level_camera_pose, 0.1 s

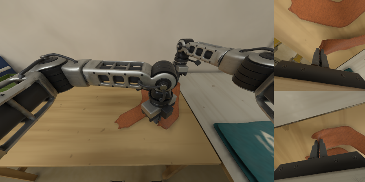R 235 324 465, 0 100 -10, -1 -10 -99, 4. L 80 324 208, 8 100 6, 82 -10 56, 3. Base. Head 0 40. Camera 1227, 0 64 77, 100 0 0
R559581366500600490499490401004 L520581302508600506582490556003 B500500500 E500500

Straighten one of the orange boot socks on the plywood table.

R559582367500599490499490401006 L520581303508600505582491556000 B536500500
